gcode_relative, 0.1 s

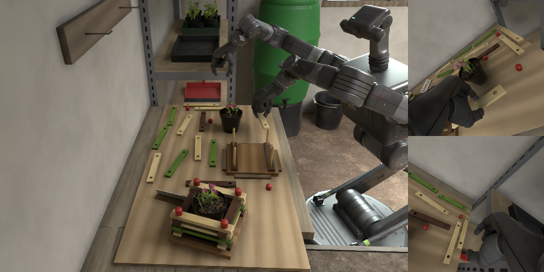R 598 -299 185, 0 1 -100, 89 -46 0, 21, tips 15 22 124, 15 72 125, 6 43 74, -10 40 66, -22 39 60. L 496 -89 83, 0 0 -100, -99 15 0, 6, tips 15 -33 124, 15 -64 125, 7 -44 64, -10 -41 57, -21 -41 52. Base. Camera 964 977 709, -18 -83 -53, -97 23 -2

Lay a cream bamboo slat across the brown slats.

T1 G91 G1 X0.0 Y0.0 Z0.0 A0.0 B0.0 C0.0 S20.8
T2 G91 G1 X8.5 Y15.2 Z13.0 A0.0 B0.1 C5.1 S0.0
